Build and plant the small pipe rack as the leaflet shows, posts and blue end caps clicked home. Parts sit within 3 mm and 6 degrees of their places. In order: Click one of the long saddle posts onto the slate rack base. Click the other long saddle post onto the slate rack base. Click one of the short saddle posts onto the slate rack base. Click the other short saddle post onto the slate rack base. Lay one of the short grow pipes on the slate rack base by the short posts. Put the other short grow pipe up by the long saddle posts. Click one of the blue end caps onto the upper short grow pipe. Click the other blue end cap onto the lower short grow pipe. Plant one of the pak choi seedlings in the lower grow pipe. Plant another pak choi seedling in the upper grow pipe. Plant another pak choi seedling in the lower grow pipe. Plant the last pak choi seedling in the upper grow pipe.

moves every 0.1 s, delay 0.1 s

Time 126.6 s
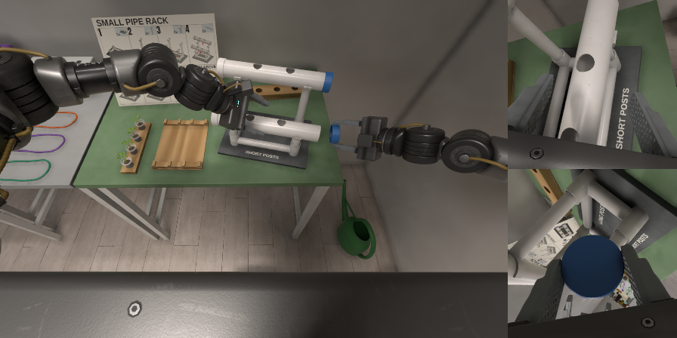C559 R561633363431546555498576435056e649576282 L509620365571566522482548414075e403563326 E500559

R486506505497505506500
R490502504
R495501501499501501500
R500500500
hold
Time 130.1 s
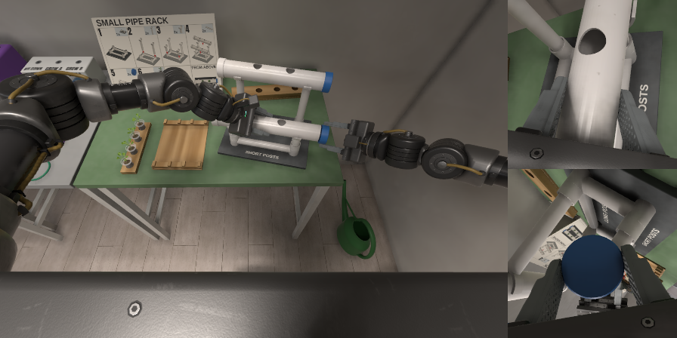C559 R554636365431543559487572432056e645581284 L513636373572565524483551416049e411573326 E500559

R489500502
R492500501
R495500501
hold
hold
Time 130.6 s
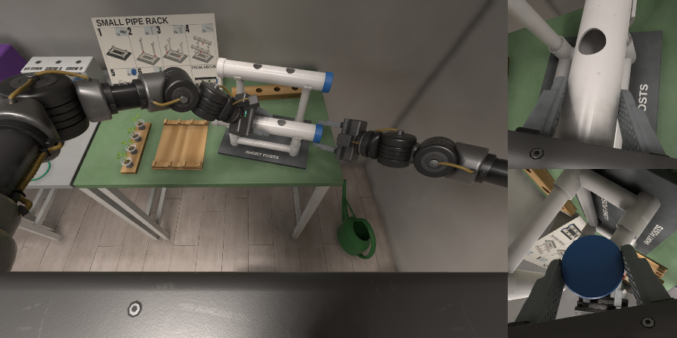C559 R550636366431543559487572432056e643583287 L513636373572565524482550415049e411573326 E500559

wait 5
R496500500 L504499499
R491500501 L509499498
R487500502 L513499497
R484500503e492502511 L517499496
R483501503 L518499496
hold
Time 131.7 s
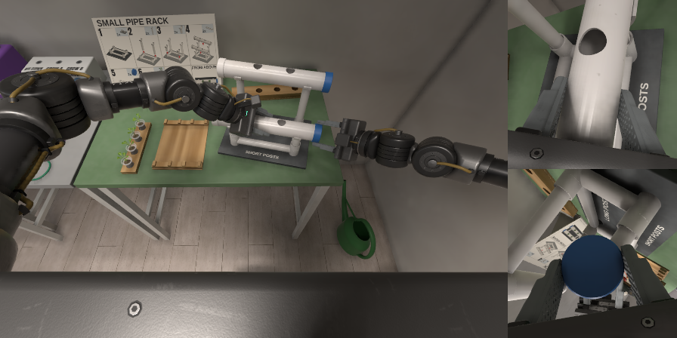C559 R550636367433543560486572432056e642583288 L514636374570567526483550415049e412573327 E500559

hold
R488500502 L513499497
R493500501 L508499498
R498500500 L503499499
R502500499 L499499500
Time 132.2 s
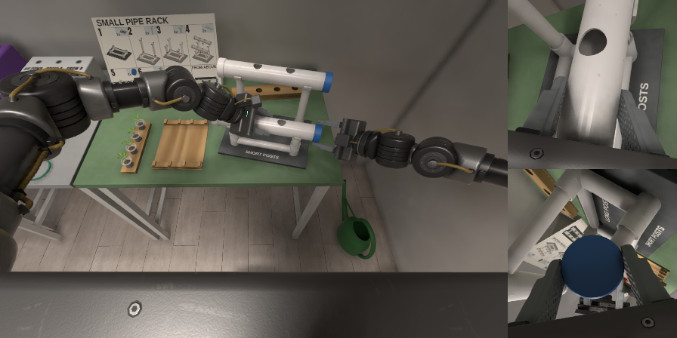C559 R550636366433543560486572432056e643583288 L514636373570567525483550415049e412572327 E500559

R503500499 L498499500
hold
hold
R501501499 L498499501
R500501500500500500524 L499499500
L500499500
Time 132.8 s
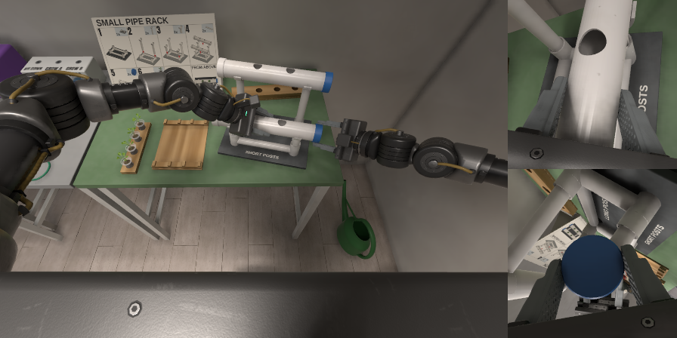C559 R550636366431542559486572432056e643583287 L514636373572565524483550415049e411573326 E500559

hold
hold
R500499500
hold
hold
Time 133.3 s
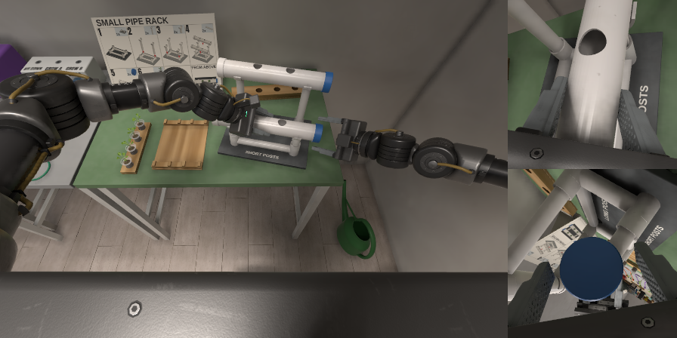C559 R550636366431542559486572432080e643583287 L514636373572565524483551416049e411573326 E500559

hold
R507500498
R514500497
R522500495
R526499494
R524500494
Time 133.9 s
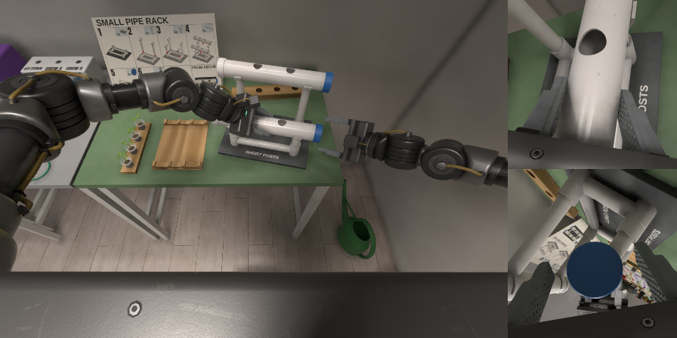C559 R556636365431542559486572432080e645581284 L514636373572565524483551416049e411573326 E500559

R518500496
R509500498
hold
hold
hold
hold
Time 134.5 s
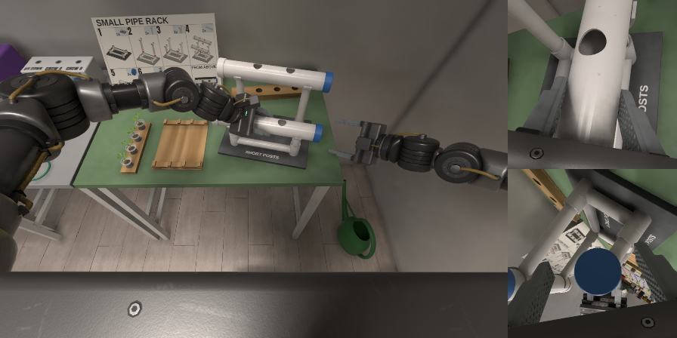C559 R562636363431542559486572432080e648579280 L514636373572565524483551415049e411573326 E500559

L500495500
L500491500
L499493500
L498499500499500500500
L498505500
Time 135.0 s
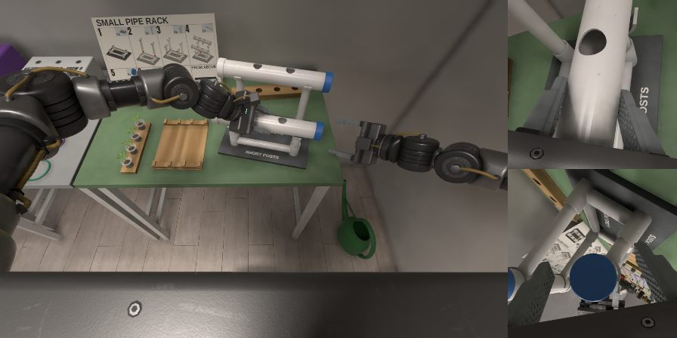C559 R562636363431542559486572432080e648579280 L514634373572565524483551415049e411572327 E500559

L499507500
hold
L500502500
hold
hold
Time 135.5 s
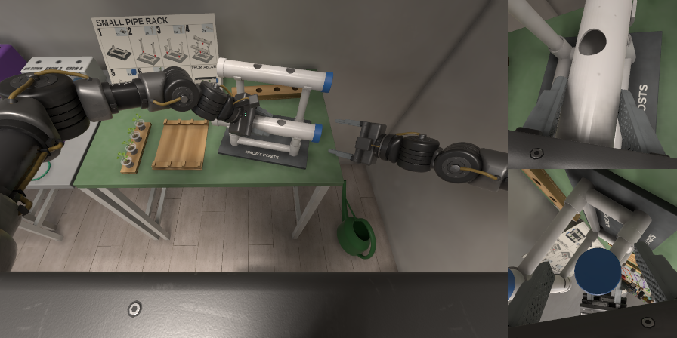C559 R562636363431542559486572432080e648579280 L513636373572565523483550415049e411573327 E500559

L500500500500500500525
hold
hold
hold
hold
hold
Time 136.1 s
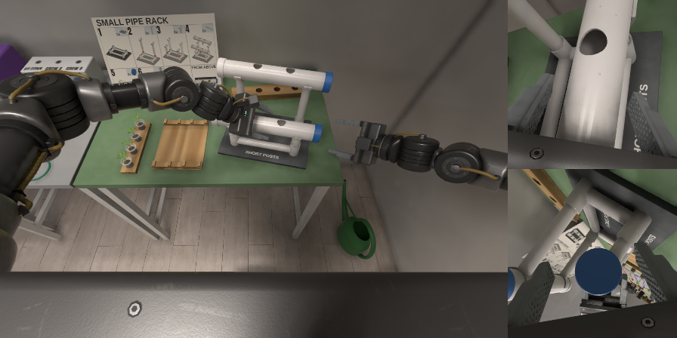C559 R562636363431542559486572432080e648579280 L513636373572565523483550415074e411573326 E500559

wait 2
L497490495
L494480490
L490472486
L486472483499499500467
L473478485498494498500
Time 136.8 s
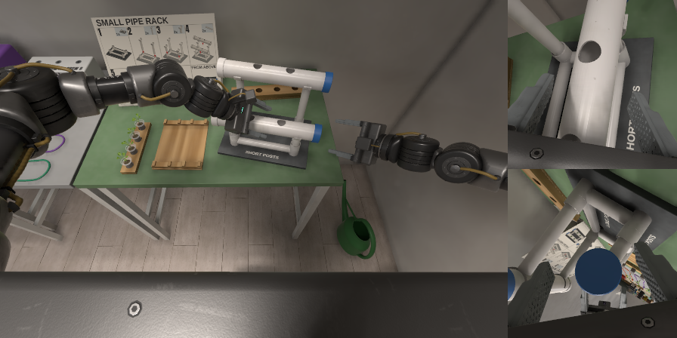C559 R562636363431542559486572432080e648579280 L511628369572565524483550415074e407570326 E500559

L460488487496489497500e459494483
L448499490494485496500
L442505492493483495500
L439510493492482495500
L438511494492482495500
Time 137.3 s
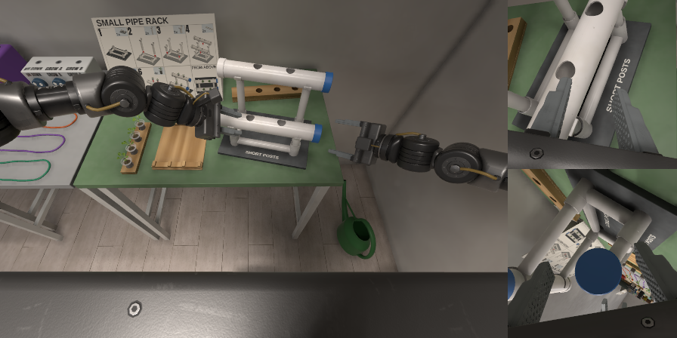C559 R562636363431542559486572432080e648579280 L489625363570563534505543410041e387568316 E500559

L438511494492481495500
L439511494493481495500
L439512494492481496500e464498461
L439512494492482496500e468497461
L439511494492482495500e470495460
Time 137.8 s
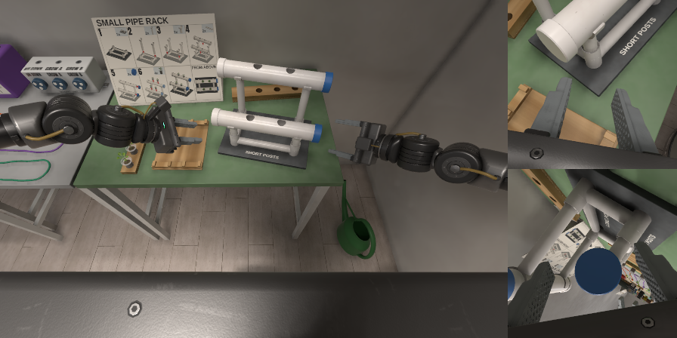C559 R562636363431542559486572432080e648579280 L458631360561563547537529412041e366570297 E500559

L438512493493481495500e472495458
L438512494493481495500
L438512493492481495500
L437512493492481496500
L438511493493481496500
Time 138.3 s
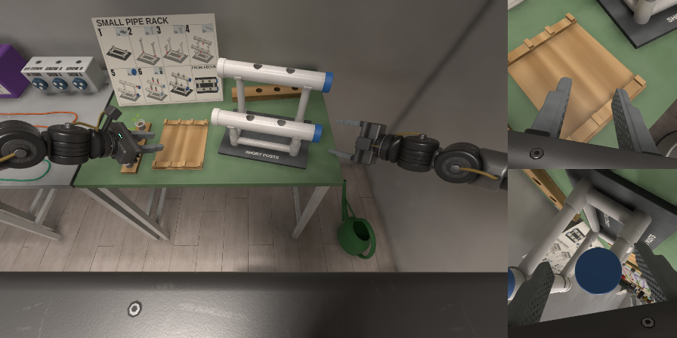C559 R562636363431542559486572432080e648579280 L427636357550565557566513426041e353567277 E500559

L439512493493481496500
L443511494493483496500
L455509494494486496500
L468506496496490497500
L483504498498495499500
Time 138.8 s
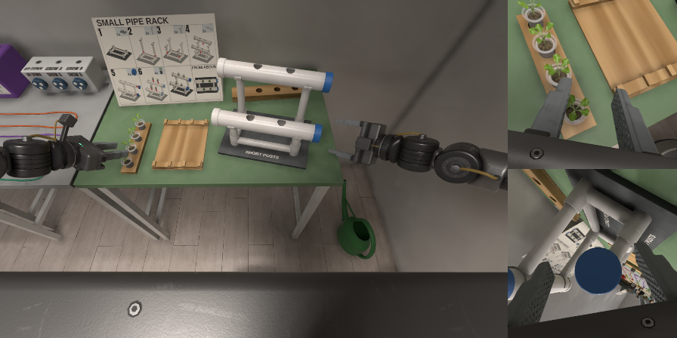C559 R562636363431542559486572432080e649579280 L400642353538569562585501447041e347563263 E500559

hold
hold
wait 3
L501500501
hold
hold
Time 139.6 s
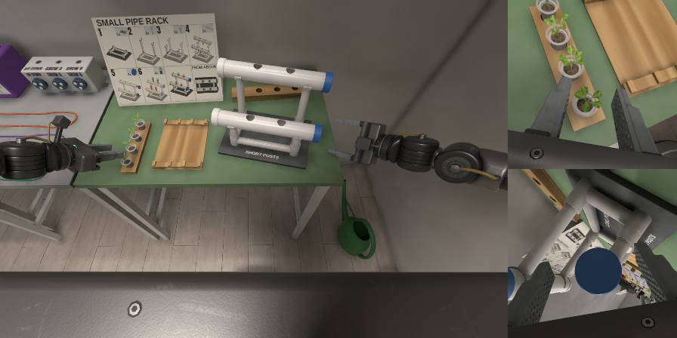C559 R562636363431542559486572432080e648579280 L397642353537569562586500449041e347563261 E500559

hold
L500509500500499500500
L501519500
L502529502
R500500500 L503530504e507514515
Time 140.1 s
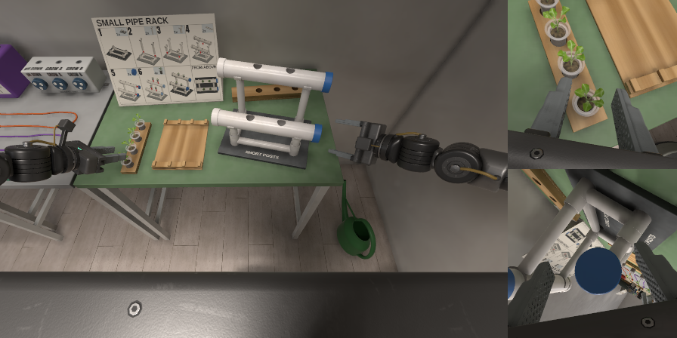C559 R562636363431542559486572432080e648579280 L398647353536569562586500450041e347565262 E500559

L502527503
L502518503
L501510500
hold
hold
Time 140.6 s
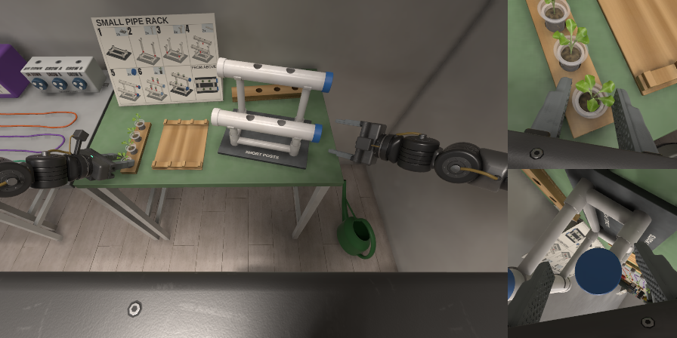C559 R562636363431542559486572432080e648579280 L398657354536569562586500450041e350570267 E500559

L500500500500500500497
L500500500500500500496
hold
L500499500500500500497
hold
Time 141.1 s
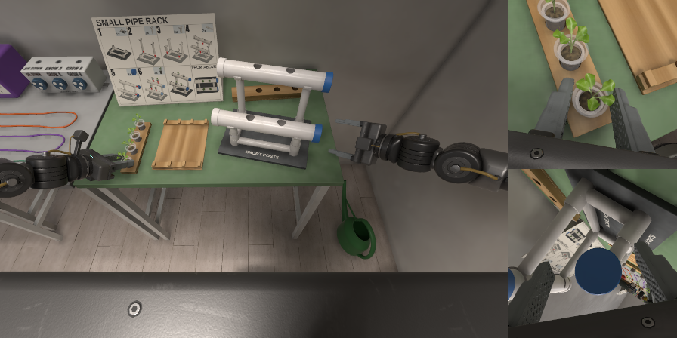C559 R562636363431542559486572432080e648579280 L398657354536569562586500450034e350570267 E500559

L500500500500500500497
hold
L500500500500500500497
hold
hold
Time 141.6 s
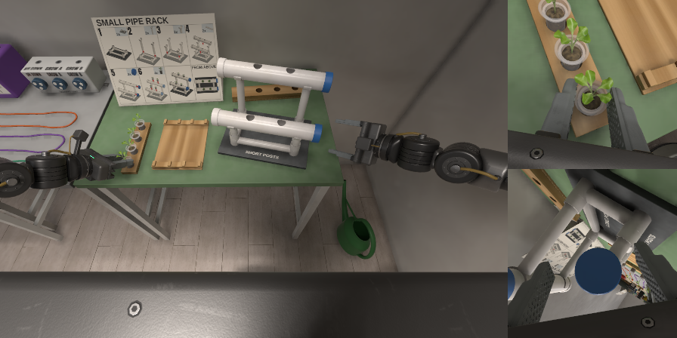C559 R562636363431542559486572432080e648579280 L398657354536569562586500450030e350570267 E500559

hold
L500500500500500500497
L500500500500500500496
L500500500500500500508
hold
L500500500500500500508
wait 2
L500490500
L501479500
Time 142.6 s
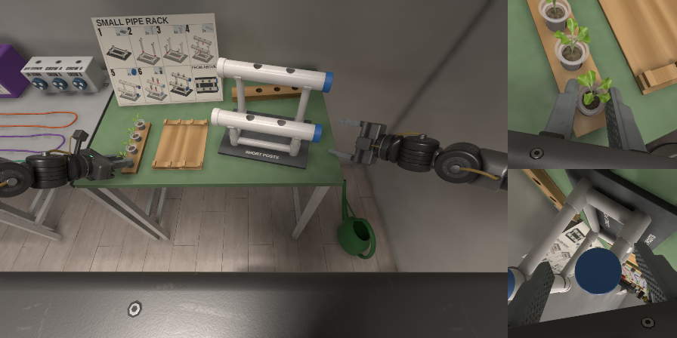C559 R562636363431542559486572432080e648579280 L398657355536569562586500450027e350570267 E500559

L504470500
L511470499500502500500
L524471499500504500500
L538474499500506500500
L551477500500508500500
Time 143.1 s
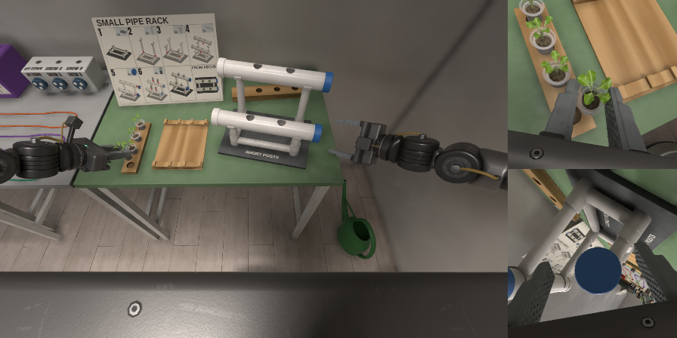C559 R562636363431542559486572432080e649579280 L405643354538569561585500447027e348565265 E500559

L556479501500509500500
L558482502500509500500e512503530
L558483504500509500500e516501536
L558484505500509500500
L559485506500509500500
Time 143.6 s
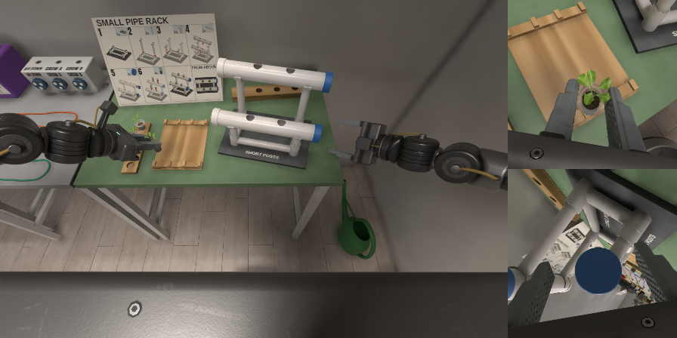C559 R562636363431542559486572432080e648579280 L432634356547569555576500435027e353566277 E500559

L560486507500509500500
L559486508500509500500
L559486509500509500500
L558487509500509500500e537496543
L558487510500509500500
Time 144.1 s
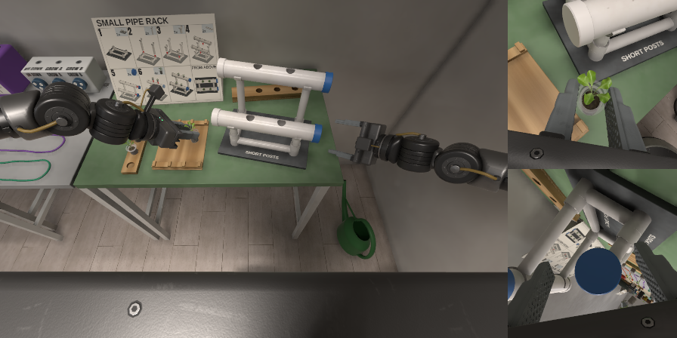C559 R562636363431542559486572432080e648579280 L462627360555569547565500424027e366568298 E500559

L559486510500509500500
L559486510500509500500
L559486509500509500500
L558487509500509500500
L557486509500509500500
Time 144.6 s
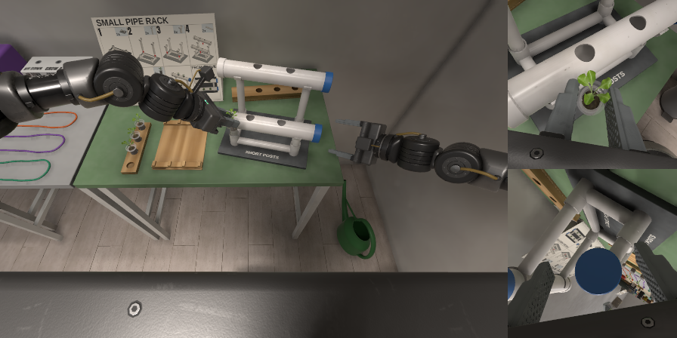C559 R562636363431542559486572432080e648579280 L491620365561570538552500415027e387565317 E500559

L557485510500509499500e549489524
L556484511501509499500
L551489510501508500500
L542496508500506500500
L527506506500504500500
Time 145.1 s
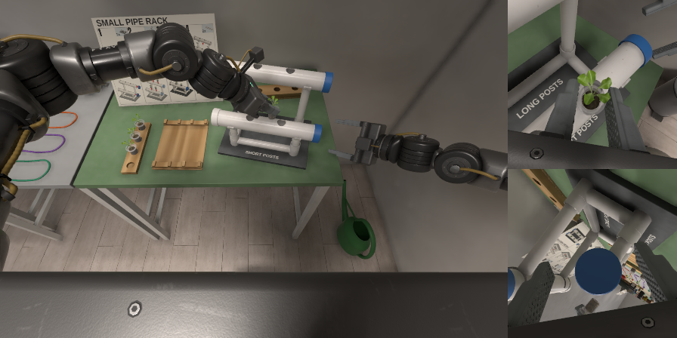C559 R562636363431542559486572432080e648579280 L518614370566569528539500408027e412560329 E500559

L514513503
L504512501
hold
hold
hold
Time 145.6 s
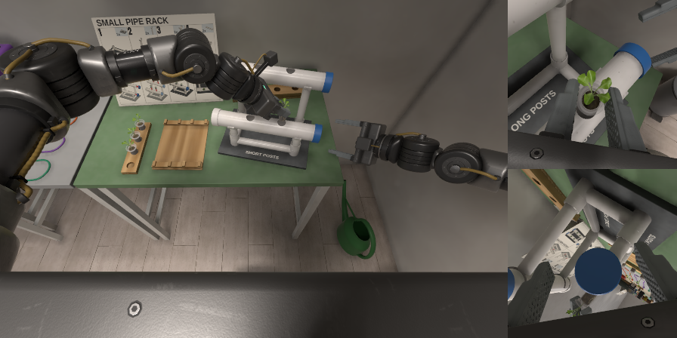C559 R562636363431542559486572432080e649579280 L524618371567569527537500407027e420563331 E500559

hold
L500507499500501500500
L499514499
L499519499
L500518500
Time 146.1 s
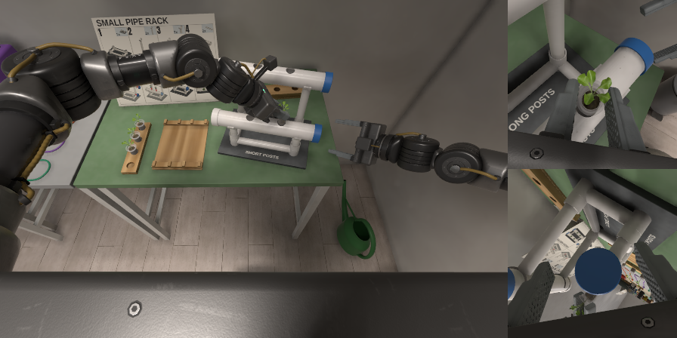C559 R562636363431542559486572432080e648579280 L524621371567569526536500407027e420564330 E500559

L501515500
L500512499
L500507499
hold
hold
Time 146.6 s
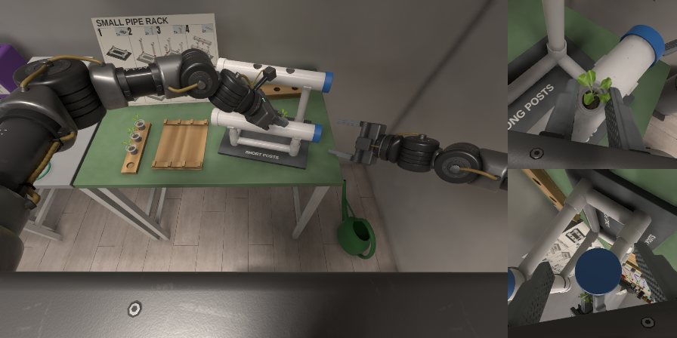C559 R562636363431542559486572432080e648579280 L524627371567569526536500407027e420569330 E500559

hold
L500499500500500500515
hold
hold
hold
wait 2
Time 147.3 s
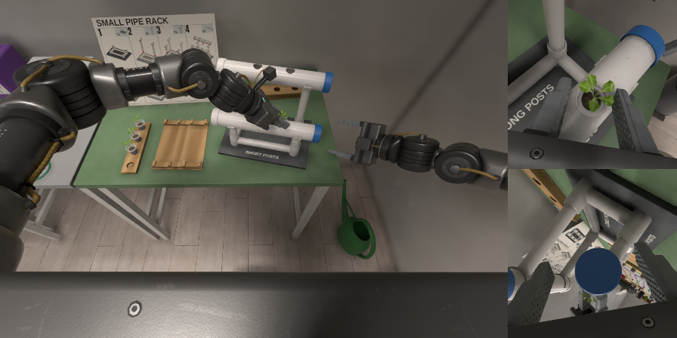C559 R562636363431542559486572432080e648579280 L524627371567569526536500407042e420569330 E500559

hold
hold
hold
L498489499
L496478498
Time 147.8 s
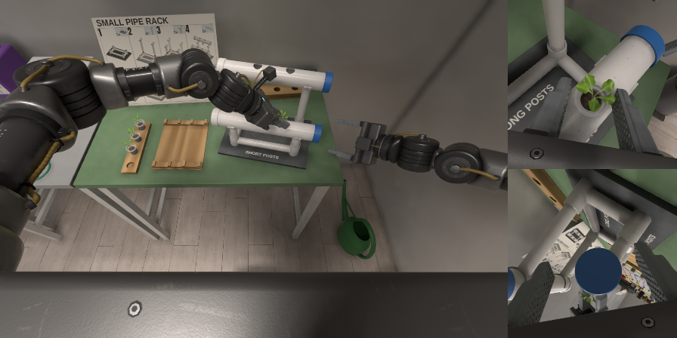C559 R562636363431542559486572432080e648579280 L524627371567569526536501407042e420569330 E500559

L494469498
L490470497500499500500
L479476499500495500500
L465488499499490500500
L451500500499485500500
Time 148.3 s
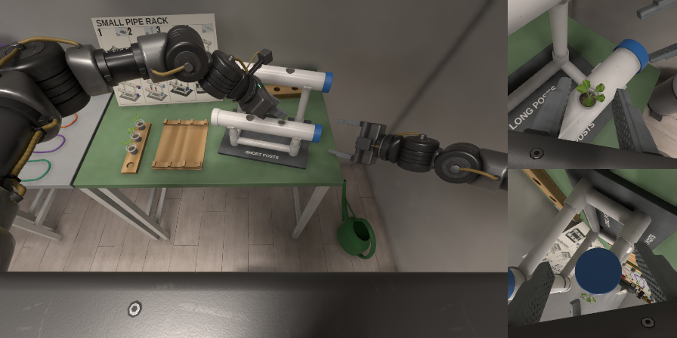C559 R562636363431542559486572432080e648579280 L519615370567569528538501408042e415561330 E500559

L443507500500482500500
L439513500500481500500
L439515500500481500500e458505479
L439516500499480501500
L439515500500480501500
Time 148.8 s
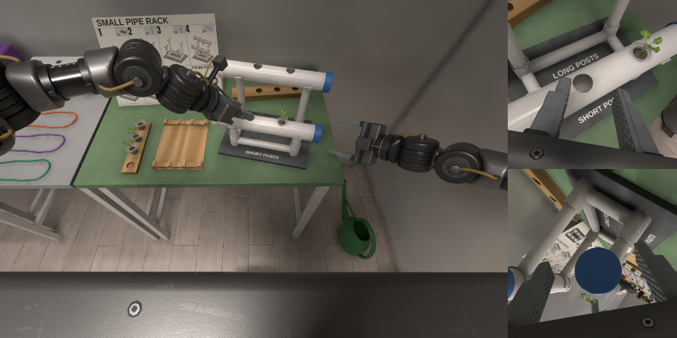C559 R562636363431542559486572432080e649579280 L492618370556569546563500423042e394564321 E500559

L439516499500481500500
L438516499500481500500
L437515499500480500500
L437515499500480500500
L438516499499480500500
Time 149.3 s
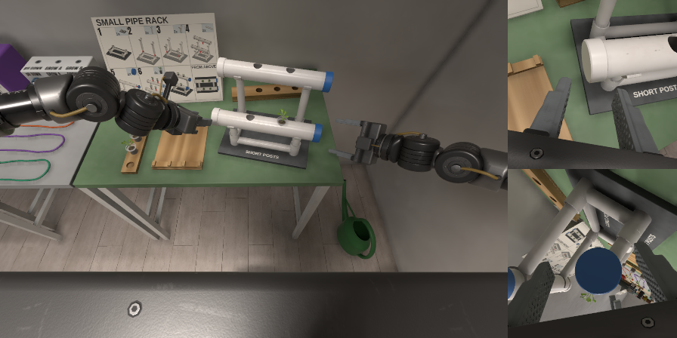C559 R562635363431542559486572432080e649579280 L462625369537569562586500448042e376567308 E500559

L438516499499480500500e475501472
L438516498500480501500e477499473
L438515498500481501500
L437516497500481500500
L438515498500480500500
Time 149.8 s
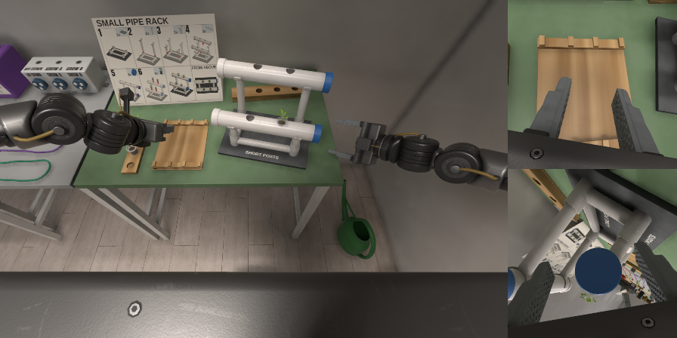C559 R562636363431542559486572432080e648579280 L431634368514570570598500480042e363568293 E500559

L439515497500481500500
L443514498500482501500
L454512498500486501500
L468508498500490500500
L483503499500494500500
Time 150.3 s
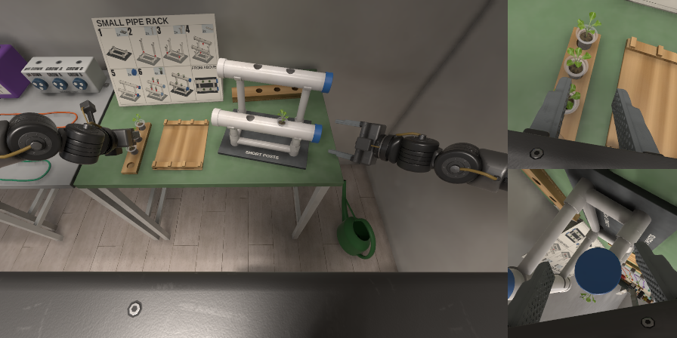C559 R562636363431542559486572432080e648579280 L402641367492570571599500510042e356569282 E500559

hold
hold
L501500500
hold
L500506500
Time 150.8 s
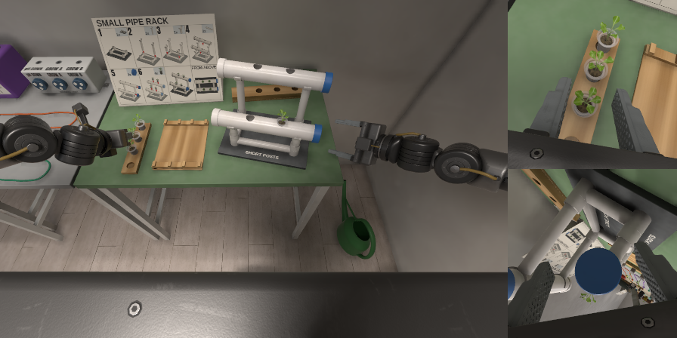C559 R562636363431542559486572432080e648579280 L397642367489570570599500516042e355569281 E500559

L500515500
L500525502e505509505
L500531504
L499530505
L500524503
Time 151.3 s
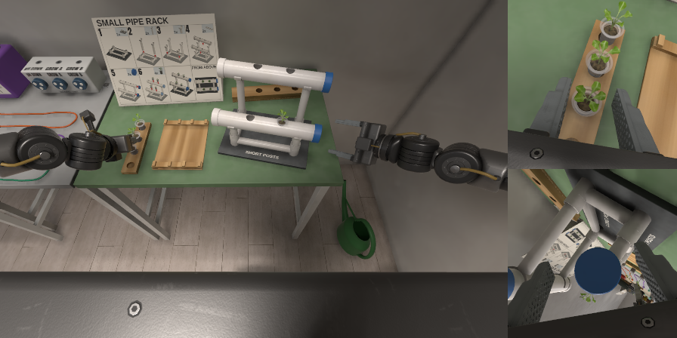C559 R562636363431542559486572432080e648579280 L398650368489570570599500516042e357573282 E500559

L499514502
hold
L500501500
hold
L500500500500500499497
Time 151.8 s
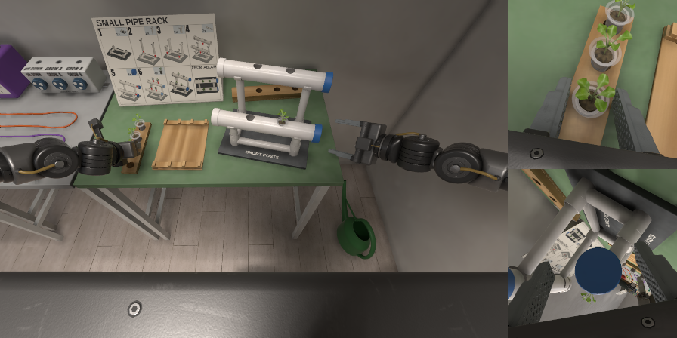C559 R562636363431542559486572432080e648579280 L397657368489570570599500516042e358576283 E500559

L500500500500500499496
hold
L500499500500499500497
hold
L501500500500500500497
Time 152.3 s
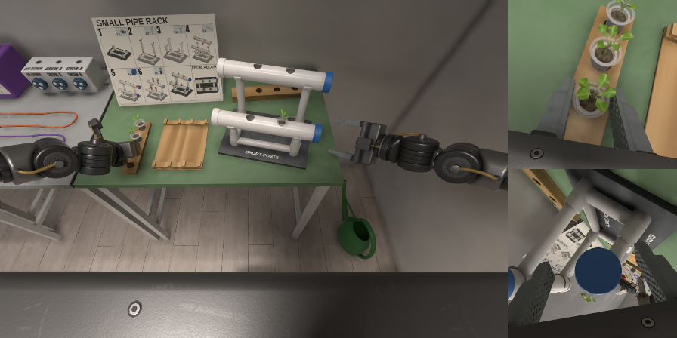C559 R562636363431542559486572432080e648579280 L397657369489570570599500516035e358576283 E500559

hold
hold
L499500500500500500497
hold
hold
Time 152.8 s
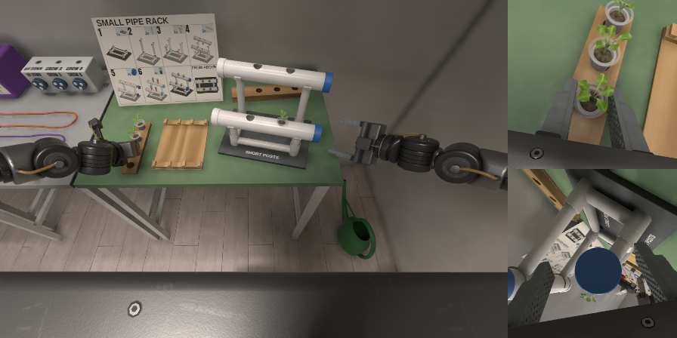C559 R562636363431542559486572432080e648579280 L397657369489570570599500516030e358576283 E500559

L500500500500500500497
hold
L500498500
L500490500
L501479500
L504470501500501500497
L509466502500503500496
